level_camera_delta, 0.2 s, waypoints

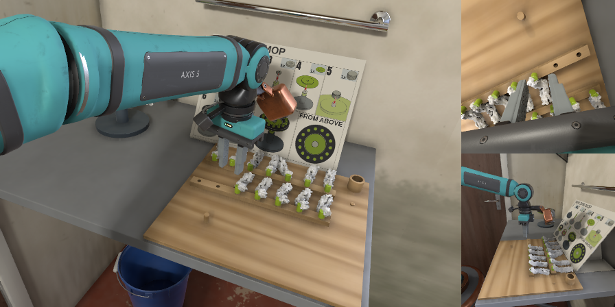R 31 439 607, -1 100 0, -83 -1 56, 30. Camera 545, 4 56 83, 100 -7 0

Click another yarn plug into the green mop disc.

R509526488500495499500
